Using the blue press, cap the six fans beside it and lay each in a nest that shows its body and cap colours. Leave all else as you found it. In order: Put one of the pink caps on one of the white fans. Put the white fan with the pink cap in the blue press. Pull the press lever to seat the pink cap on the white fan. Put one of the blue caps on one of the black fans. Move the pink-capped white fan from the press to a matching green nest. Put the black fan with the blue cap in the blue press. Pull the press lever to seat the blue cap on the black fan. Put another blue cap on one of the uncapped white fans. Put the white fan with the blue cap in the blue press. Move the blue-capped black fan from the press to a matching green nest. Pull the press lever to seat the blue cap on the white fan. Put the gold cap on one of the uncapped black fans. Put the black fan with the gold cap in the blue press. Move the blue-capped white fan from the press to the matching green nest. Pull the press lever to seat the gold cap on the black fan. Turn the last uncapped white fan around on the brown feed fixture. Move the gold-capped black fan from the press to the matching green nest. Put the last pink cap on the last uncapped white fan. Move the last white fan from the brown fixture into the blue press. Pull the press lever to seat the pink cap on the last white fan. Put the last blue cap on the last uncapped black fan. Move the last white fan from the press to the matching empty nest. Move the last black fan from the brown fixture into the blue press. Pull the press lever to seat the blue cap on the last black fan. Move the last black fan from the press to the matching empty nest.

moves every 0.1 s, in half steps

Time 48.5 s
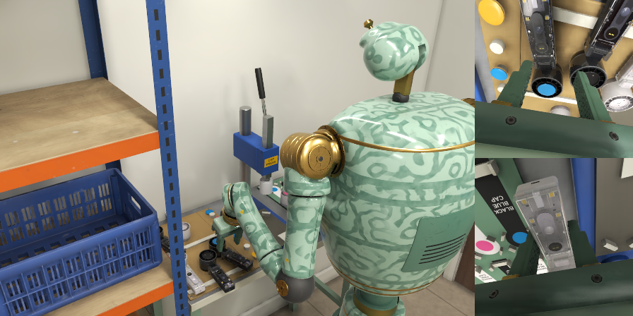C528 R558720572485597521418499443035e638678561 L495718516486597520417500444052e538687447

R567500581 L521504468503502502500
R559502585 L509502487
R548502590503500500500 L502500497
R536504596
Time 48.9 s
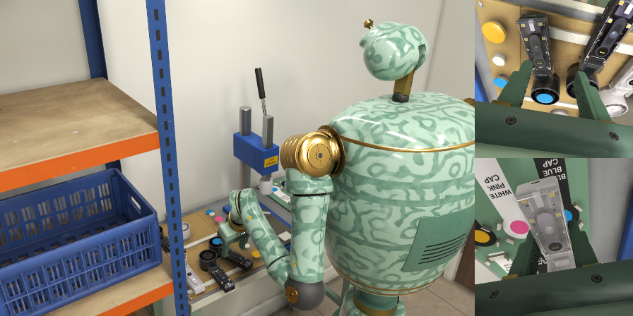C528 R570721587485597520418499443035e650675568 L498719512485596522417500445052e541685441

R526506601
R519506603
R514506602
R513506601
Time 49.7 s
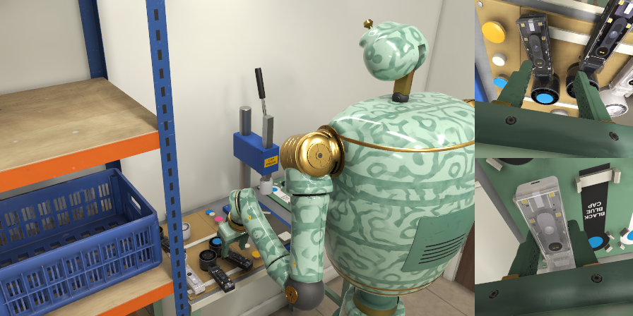C528 R578725632486597520418500443035e645664579 L497719512485597522417500445052e541685441

R504500532
hold
hold
hold
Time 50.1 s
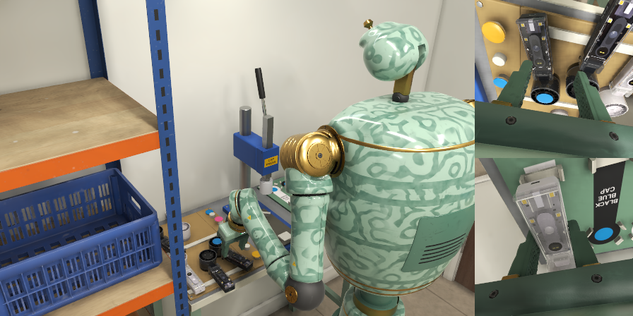C528 R579725636486597521418500443035e643662580 L498719512485597522417500445052e541685441

hold
hold
R500510500 L502500501500496500500
R501522498 L505500504500490500500
R500530497502500501500 L510500507500480500500
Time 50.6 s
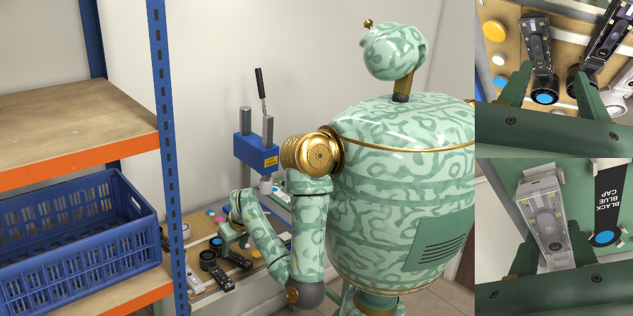C528 R579727636486597521418500443035e643663580 L498719512485597521419500442052e542685442

R501530498 L512498511501474498500
R502526501 L513498512501470498500
R500522500 L515500511500472500500
R500512500 L511500508500478500500
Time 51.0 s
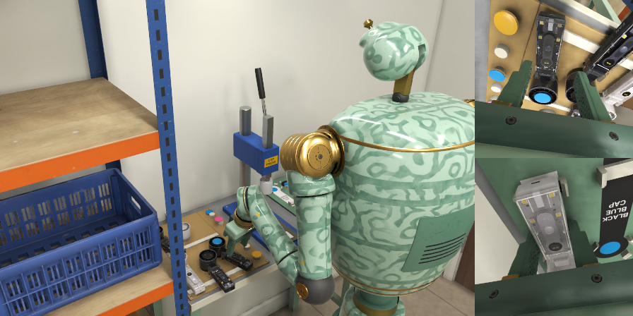C528 R579733636485597522418500443035e641664579 L501719515481597518432500427052e549687448

R500504497500500500517 L508500506500486500500
hold
L500498500500498500500
hold
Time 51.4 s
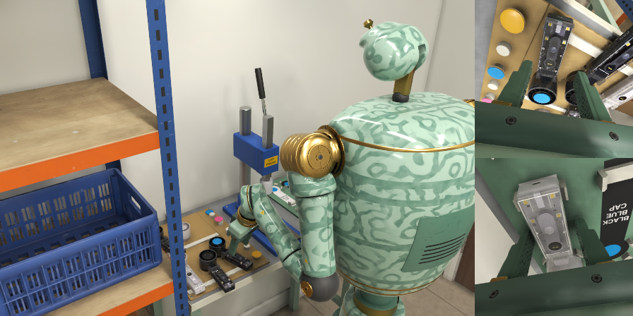C528 R579734636485597522418500443052e641664579 L502719516480597516437500422052e551688450

R502500501
hold
hold
hold
R501496498
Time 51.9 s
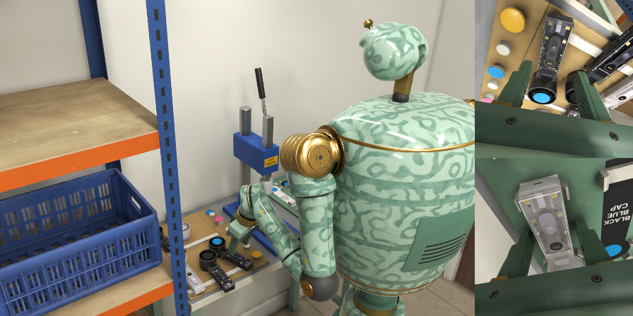C528 R579734636485597522418500443052e641664579 L502719516480597516437500422052e551688450

R502482497
R502464494500500500503
R500434490499500502500e529488514 L501500498
R497410488499498504500
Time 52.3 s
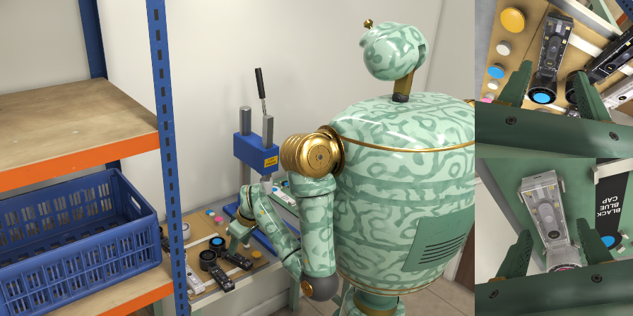C528 R579726635485596521418500443055e645663580 L502719516480597516437500422052e551688450

R483404483501490513500
R467408478502482524500
R454412474503476530500
R450412473504476532500
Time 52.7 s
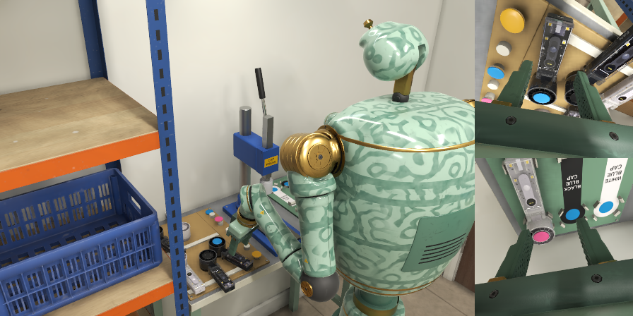C528 R573707631468593520425489434055e652661582 L502719516480597516437500422052e551687450

R450412473502476531500
R453412473503478530500
R451412472505478531500
R451412472504476532500
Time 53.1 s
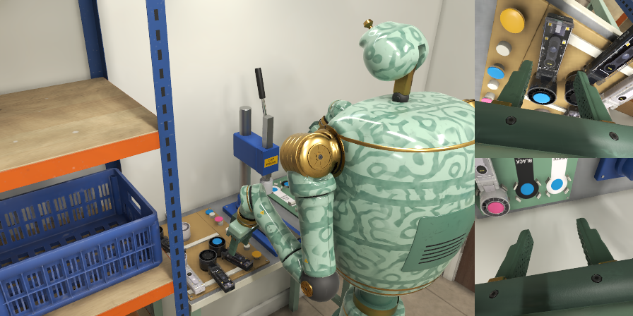C528 R562688625446582516441476423055e654660583 L502719516480597516437500422052e551687450

R453412473502476531500
R454412471502478531500
R454412471504478532500
R454410469505476531500
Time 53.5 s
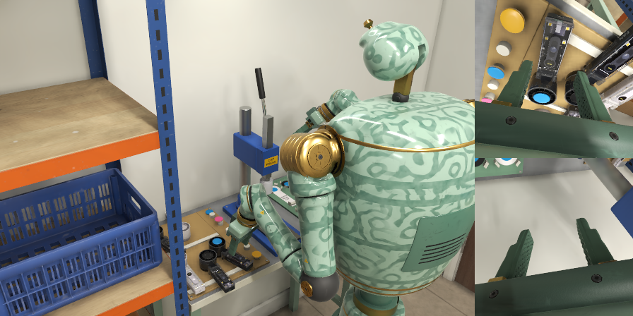C528 R552670619426567506462466414055e653658584 L502719516480597516437500422052e551687450

R455410470505476531500
R455410470502478531500
R455410470502478531500
R457410471504478532500e458494499
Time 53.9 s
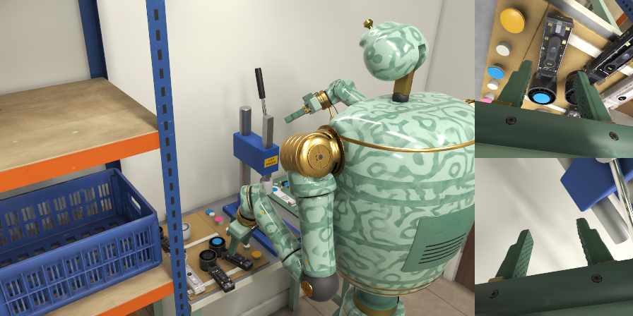C528 R542650613413549494485463408055e647656585 L502719516480597516437500422052e551687450

R458410469505478531500e454494499
R458410469503478530500
R458410469502476531500
R460410470504476532500
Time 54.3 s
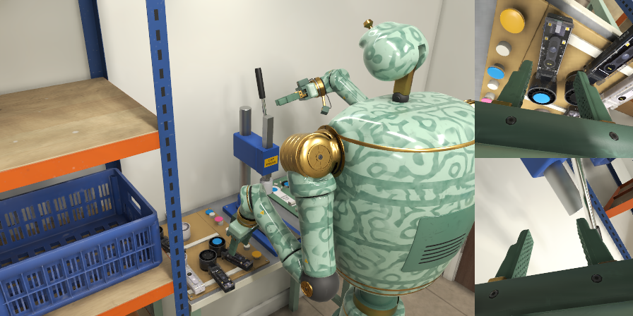C528 R533631607406529480509464407055e637653585 L502719516480597516437500422052e551687450

R462410470504478532500
R464416471503480530500
R472436477502486521500
R483458485502490514500
